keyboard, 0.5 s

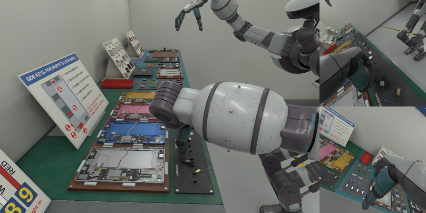R 182 84 1377, 0 100 0, -100 0 10, 119, tips 21 -14 152, 30 130 154, 6 130 155. L 79 426 595, 5 100 -1, -21 1 -98, 0, tips 24 -49 133, 28 -67 134, 9 -55 79. Base. Camera 444, 0 41 91, 100 1 0

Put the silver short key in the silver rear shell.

L> a51 f2 s103 k1 q12 l2
